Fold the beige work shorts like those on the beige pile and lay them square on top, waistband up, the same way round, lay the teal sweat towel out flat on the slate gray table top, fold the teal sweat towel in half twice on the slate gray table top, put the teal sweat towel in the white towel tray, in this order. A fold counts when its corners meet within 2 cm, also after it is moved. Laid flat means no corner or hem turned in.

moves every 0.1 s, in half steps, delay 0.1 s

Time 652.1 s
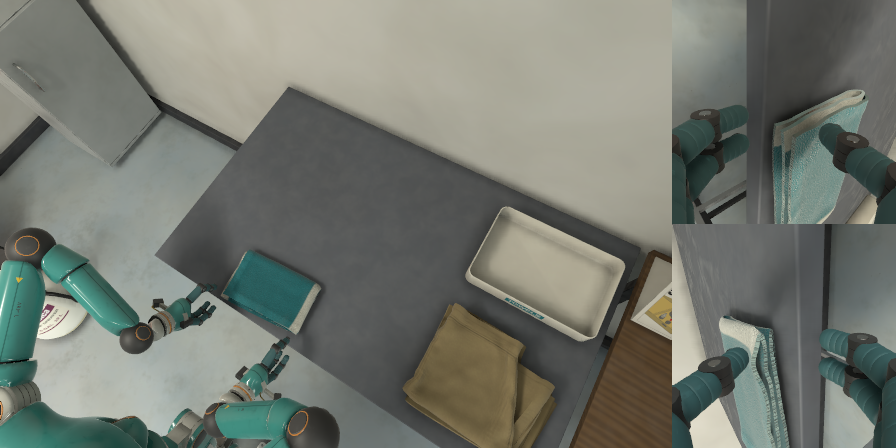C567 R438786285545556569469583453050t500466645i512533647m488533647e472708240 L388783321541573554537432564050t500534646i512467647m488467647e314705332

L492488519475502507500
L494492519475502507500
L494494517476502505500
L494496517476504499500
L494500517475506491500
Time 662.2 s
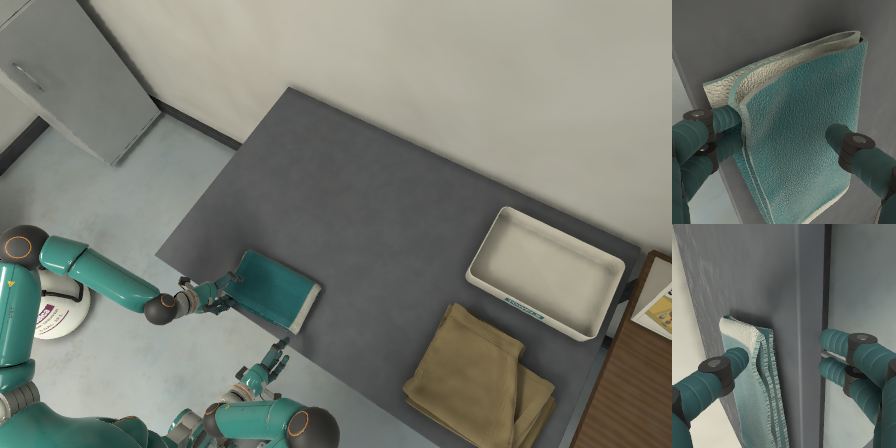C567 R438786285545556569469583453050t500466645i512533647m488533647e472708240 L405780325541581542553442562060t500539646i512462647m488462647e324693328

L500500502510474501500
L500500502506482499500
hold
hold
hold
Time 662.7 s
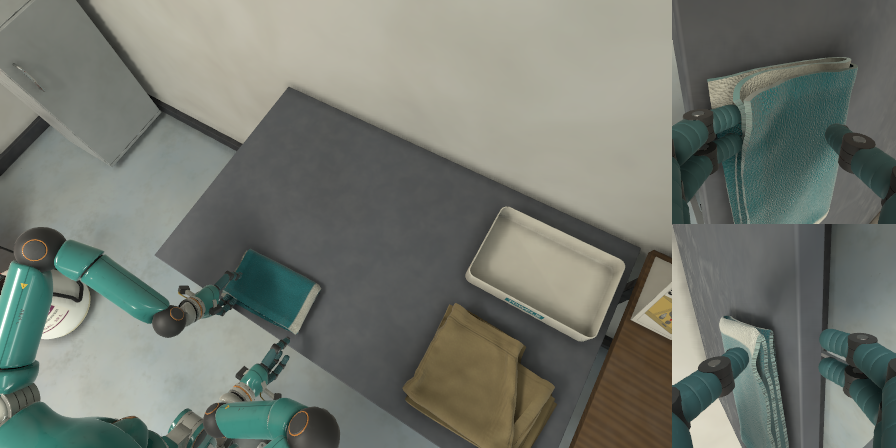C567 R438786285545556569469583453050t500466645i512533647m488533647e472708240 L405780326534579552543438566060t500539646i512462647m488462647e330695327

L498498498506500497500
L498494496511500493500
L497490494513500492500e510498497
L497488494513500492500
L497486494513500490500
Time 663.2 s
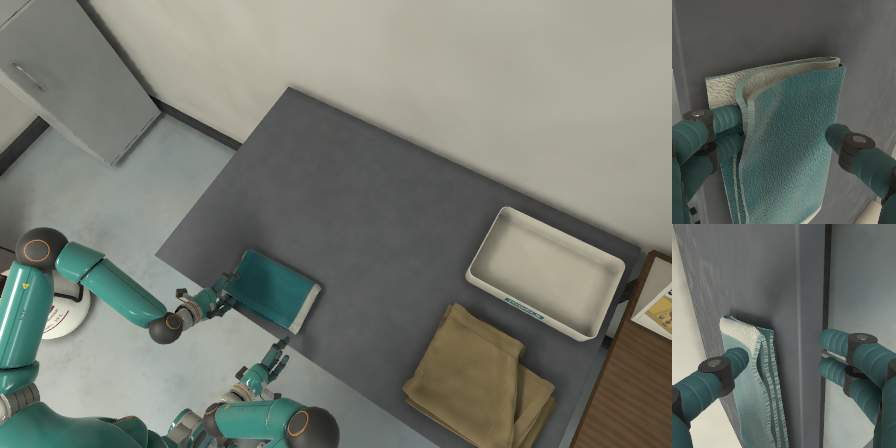C567 R438786285545556569469583453050t500466645i512533647m488533647e472708240 L404778325538571559539430560060t500539646i512462647m488462647e331695327

L497490494513500490500
L498492496515500492500
L500494496513500492500
L502496500
L502500504
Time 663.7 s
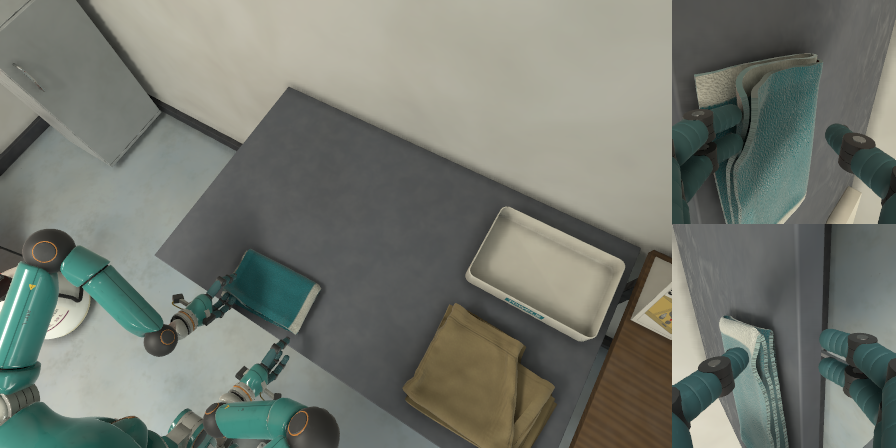C567 R438786285545556569469583453050t500466645i512533647m488533647e472708240 L404776324543562566534422552060t500539646i512462647m488462647e333697327

L503502506
L505504507498500502500
L507504509
L507504509498500500500e504492498
L505504507496500500500e502494498
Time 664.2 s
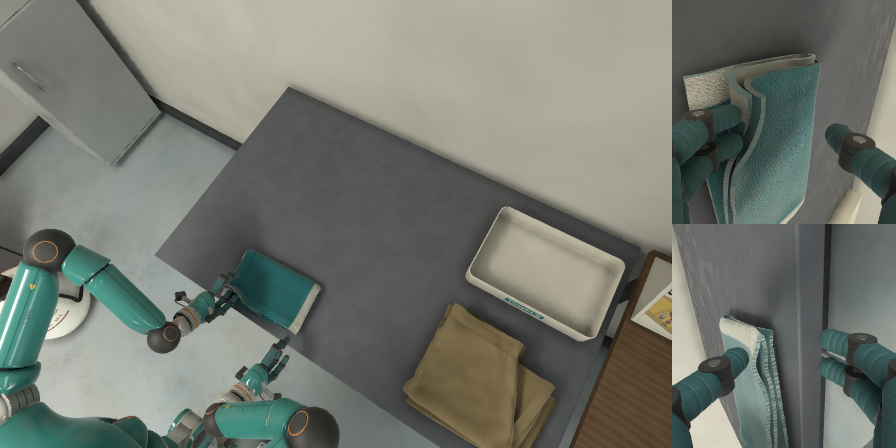C567 R438786285545556569469583453050t500466645i512533647m488533647e472708240 L405777327542563565534422553060t500539646i512462647m488462647e333696327

L505500505
L502500504
hold
L500502500500500502500
L500500500
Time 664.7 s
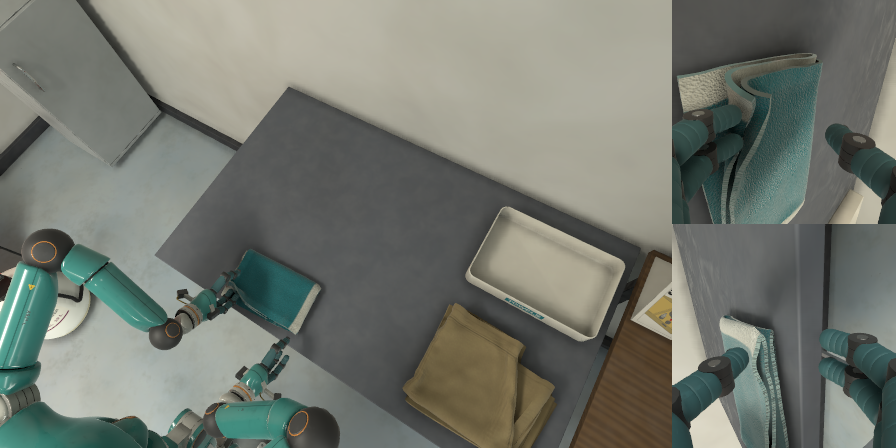C567 R438786285545556569469583453050t500466645i512533647m488533647e472708240 L406777327542564564535423554060t500539646i512462647m488462647e333696327

hold
hold
L498502500
L496504502
L494506503
L494506503
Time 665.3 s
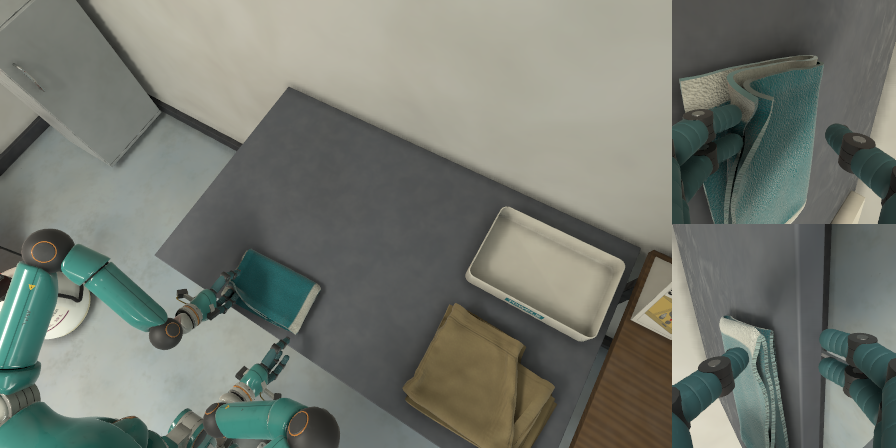C567 R438786285545556569469583453050t500466645i512533647m488533647e472708240 L406777328541564564535423554060t500539646i512462647m488462647e333696327

L495506505
L495506505
L495504505
L496504502
hold
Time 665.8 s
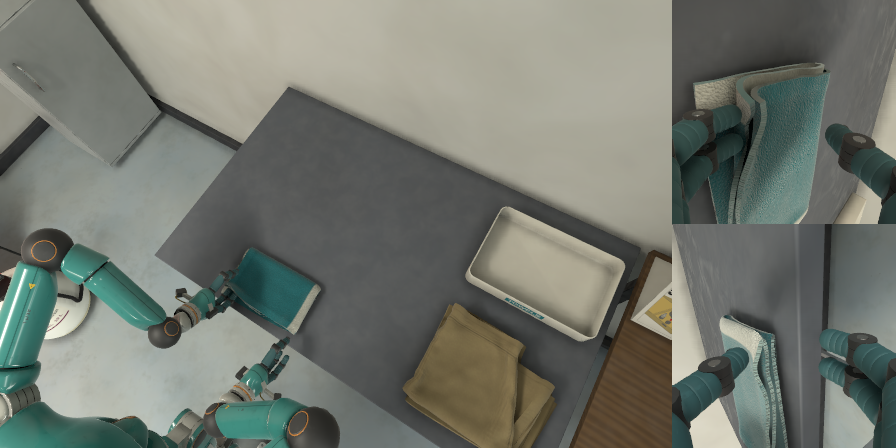C567 R438786285545556569469583453050t500466645i512533647m488533647e472708240 L404779329541564564535423554060t500539646i512462647m488462647e331697328

hold
hold
L500496502
L502490504
L502486504
L504484504
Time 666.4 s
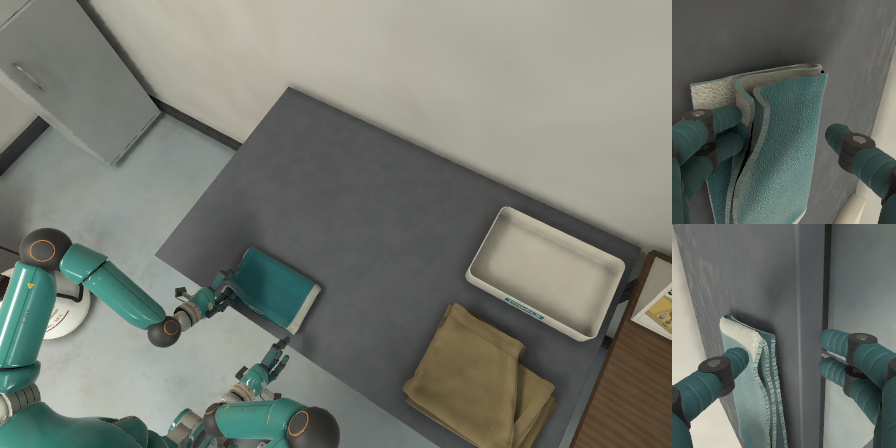C567 R438786285545556569469583453050t500466645i512533647m488533647e472708240 L404777329541564564535423554060t500539646i512462647m488462647e330697328

L505486505
L505488507
L505490507
L505492507
L503498506
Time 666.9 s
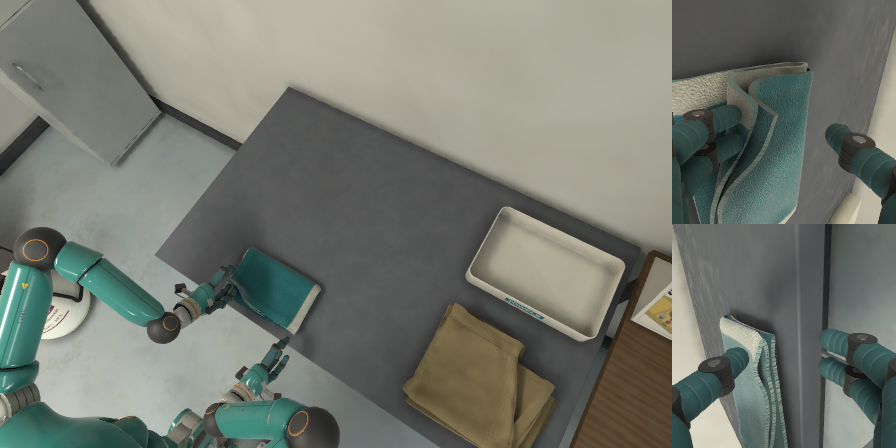C567 R438786285545556569469583453050t500466645i512533647m488533647e472708240 L406774331541564564535423554060t500539646i512462647m488462647e329695327

L502504502
L500510500
L500512498e508504499
L498514498e508504499
L498514498
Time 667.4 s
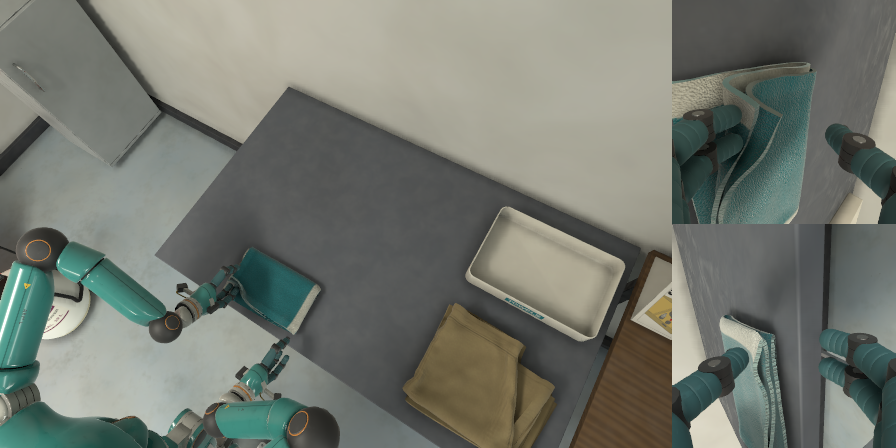C567 R438786285545556569469583453050t500466645i512533647m488533647e472708240 L406776331541564565535423554060t500539646i512462647m488462647e330696328

L500512500
L500508500
hold
L500502500
hold
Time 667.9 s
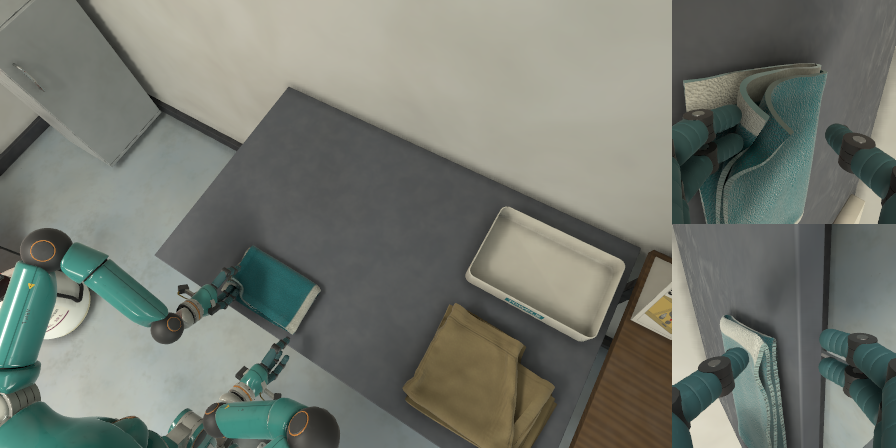C567 R438786285545556569469583453050t500466645i512533647m488533647e472708240 L405779331541564564535423554060t500539646i512462647m488462647e331697328

hold
L500500498500510500500
L500500498502520502500
L498500496502522502500
L500500496502522502500e476490503
L500500496502524502500
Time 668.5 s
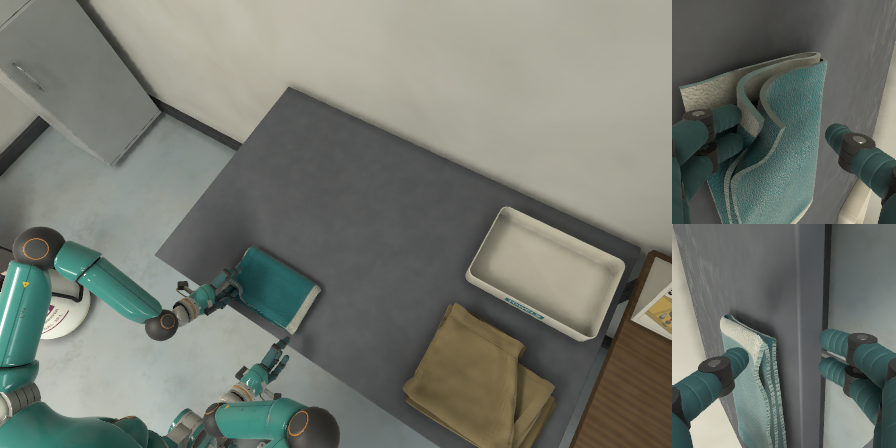C567 R438786285545556569469583453050t500466645i512533647m488533647e472708240 L406779330550564558544423546060t500539646i512462647m488462647e326696329

L499500494502524502500
L499502494500522502500
L501500494500522500500
L500500496502522500500
L500502496502524502500e462512506
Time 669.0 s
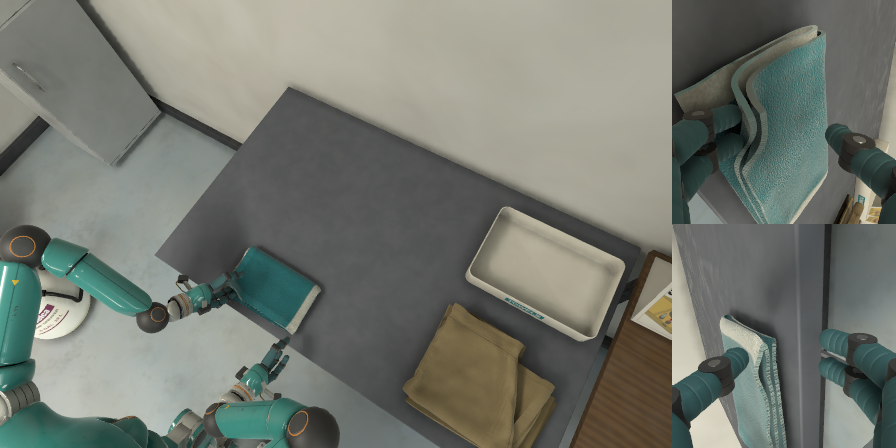C567 R438786285545556569469583453050t500466645i512533647m488533647e472708240 L406779328561564547554423535060t500539646i512462647m488462647e318696330

L500500496502524502500e459520507
L498500496502522502500e459520507
L500500498502522502500e460516507
L500500500502522502500e464514504
L500500500500514500500
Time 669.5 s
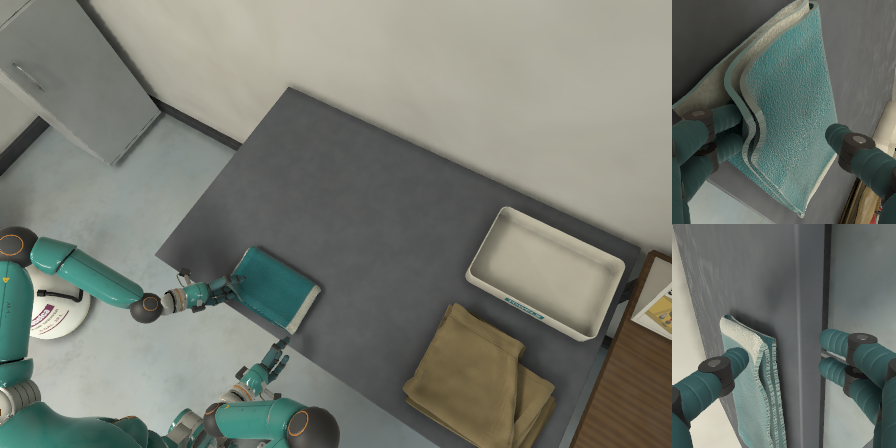C567 R438786285545556569469583453050t500466645i512533647m488533647e472709240 L406779327568564535561424520060t500539646i512462647m488462647e307700331

hold
L500500500500500500500
hold
hold
Lt500497500i500503500m500503500e494506501
L498502500t500495500i500505500m500505500
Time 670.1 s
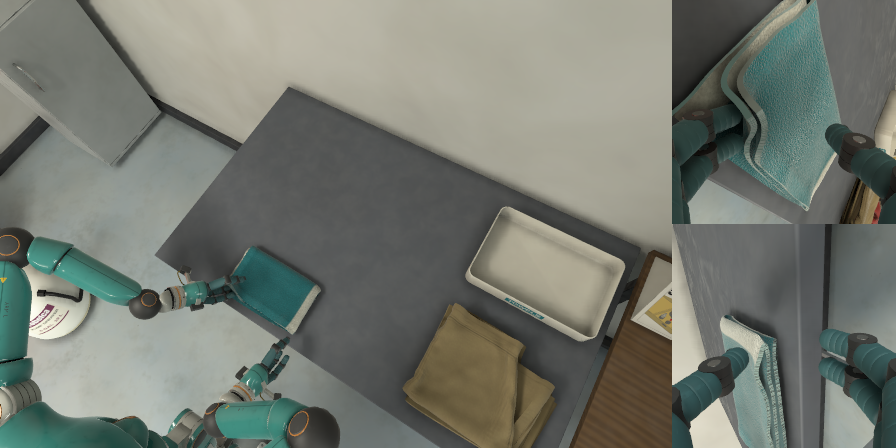C567 R438786285545556569469583453050t500466645i512533647m488533647e472708240 L406779327569564533561424519060t500539646i512462647m488462647e306701331

L494504501t500495500m500505500e488512501
L494502503t500495500i500505500m500505500e484516502
L494504503t500495500i500505500m500505500e488516501
L496506502t500495500i500505500m500505500e492516501
L496506500t500495500i500505500m500505500e492516501
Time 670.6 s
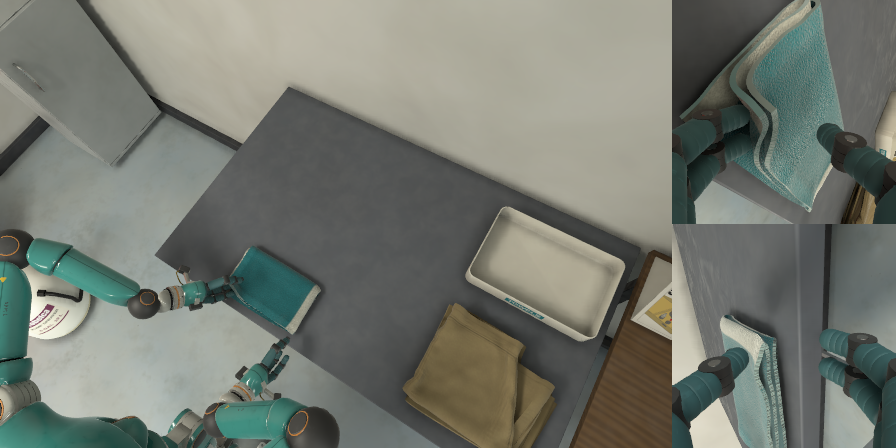C567 R438786285545556569469583453050t500466645i512533647m488533647e472708240 L404780327569564533562424519044t500531646i512470647m488470647e303705332

L496504502t500495500i500505500m500505500e490512501
L494506501t500495500i500505500m500505500e490510501
L494502501t500495500i500505500m500505500
L494506501t500495500i500505500m500505500
L496506500t500495500i500505500m500505500e492512501
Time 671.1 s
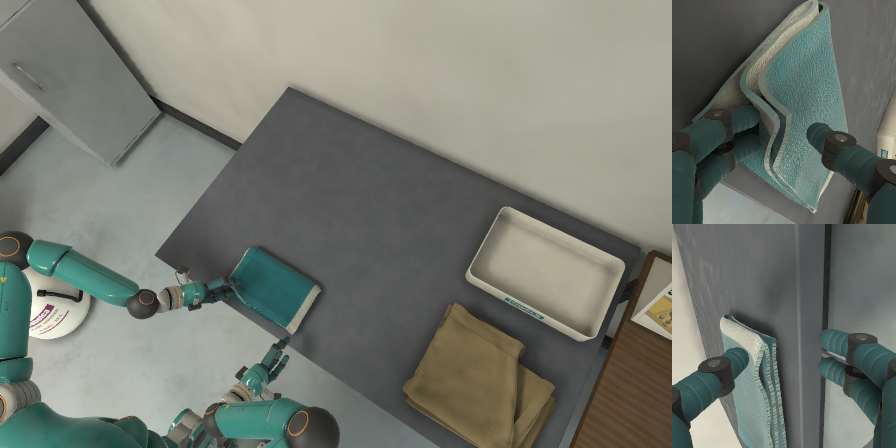C567 R438786285545556569469583453050t500466645i512533647m488533647e472708240 L403781328569564533561424519030t500524646i512476647m488477647e301707332

L496506498t500495500i500505500m500505500e490516501
L494506497t500495500i500505500m500505500e488514501
L496504498t500495500i500505500m500505500e490510501
L496504498t500495500i500505500m500505500
Lt500495500i500505500m500505500
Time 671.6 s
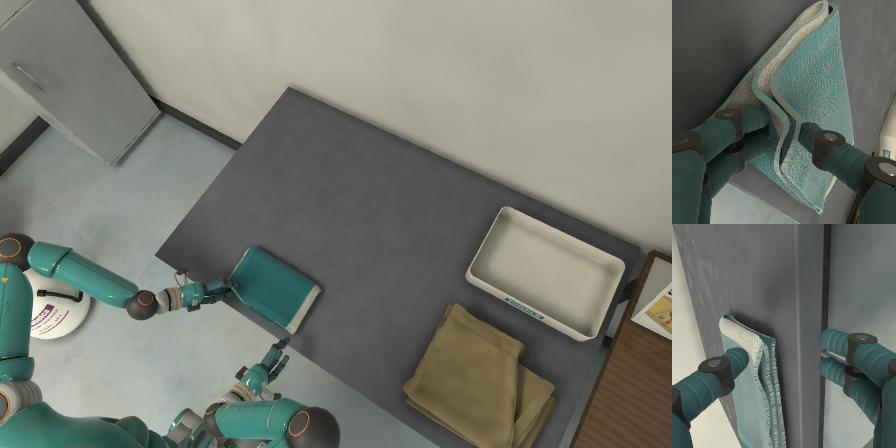C567 R438786285545556569469583453050t500466645i512533647m488533647e472709240 L402782327569564533561423519016t500516646i512483647m488484647e299711332

L498502498t500495500i500505500m500506500
Lt500495500i500505500m500506500
Lt500495500i500506500m500506500
Lt500495500i500506500m500506500
Lt500494500i500506500m500506500
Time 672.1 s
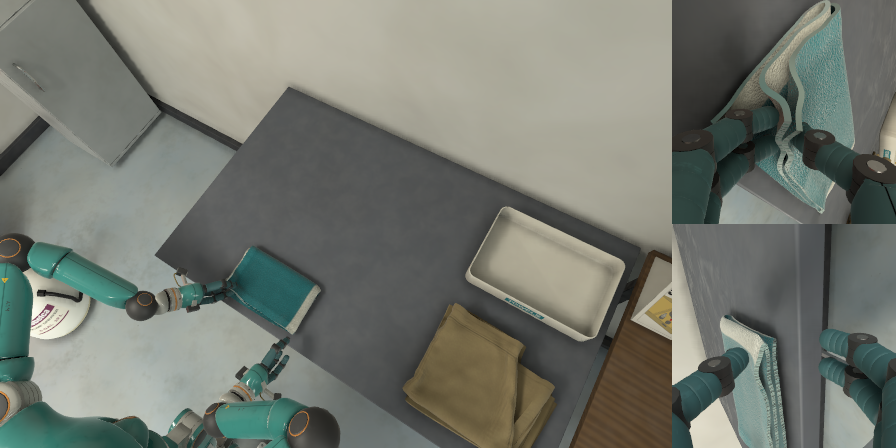C567 R438786285545556569469583453050t500466645i512533647m488533647e472709240 L402783327569564533561423519004t500511646i512490648m488490648e299711332

Lt500493499i500507499m500507499
Lt500498499i500508499m500508499
Li500509498m500509498
Lt500489495i500508496m500509496
Lt500476488i500516491m500516491
Lt500466480i500523486m500524486
